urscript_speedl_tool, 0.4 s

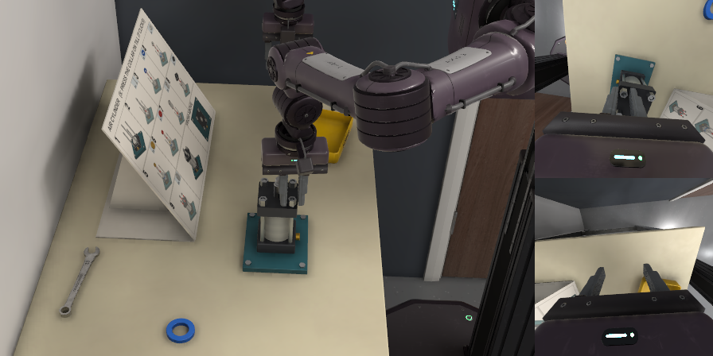R 62 1049 1631, 0 100 0, 100 0 -4, 69. L 61 999 1118, 0 100 1, -100 0 -6, 20. Base. Camera 1995, 1 65 76, 100 -2 0

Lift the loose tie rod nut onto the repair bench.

speedl(in_tool([0.000, 0.000, 0.000, 0.00, 0.00, 0.00]), a=5) # right
rq_move(94) # right
speedl(in_tool([-0.001, 0.001, 0.000, 0.01, 0.01, 2.18]), a=5) # left
rq_move(209) # left
set_base([0.000, 0.000, 0.000])
